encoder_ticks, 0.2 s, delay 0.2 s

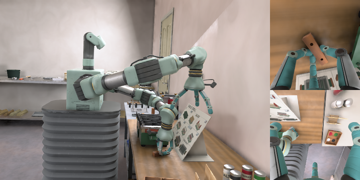R joints 112 43 -95 81 -121 127 -67, 545 -299 310, 0 0 -100, -50 -87 0, 142, tips 0 -97 137, 84 49 137, -84 48 137. L joints 76 -8 -94 70 -138 114 157, 454 -97 18, -7 15 -99, -42 89 17, 17, tips 0 23 146, 6 -12 141, -6 -12 141. Torso joints 356. Base. Camera 205 -1334 517, 7 99 -12, 100 -6 4
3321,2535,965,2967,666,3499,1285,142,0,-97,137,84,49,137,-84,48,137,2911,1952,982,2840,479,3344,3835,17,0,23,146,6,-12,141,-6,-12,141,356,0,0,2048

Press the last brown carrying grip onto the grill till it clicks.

3321,2535,965,2967,666,3499,1286,142,0,-97,137,84,48,137,-84,48,137,2937,1956,989,2860,491,3365,3836,2,0,-3,132,-10,6,127,10,6,127,356,0,0,2048
